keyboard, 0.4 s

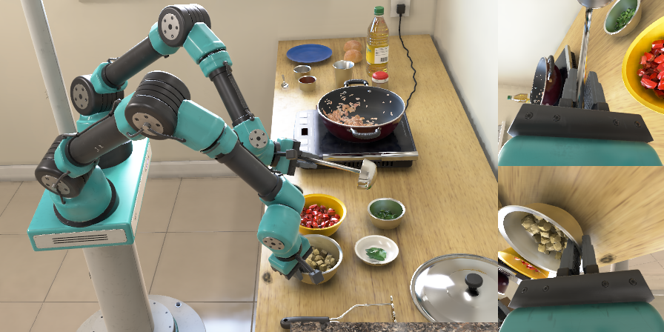R 39 1046 1098, 21 94 27, -67 34 -66, 8. L 103 930 1408, 94 33 12, -25 87 -42, 15. Camera 1098, -4 55 83, 100 8 0

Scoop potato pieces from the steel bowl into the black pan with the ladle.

R> r9 s1 i6 j7 x8 L> a7 r17 s38 i26 e12 l9 x15
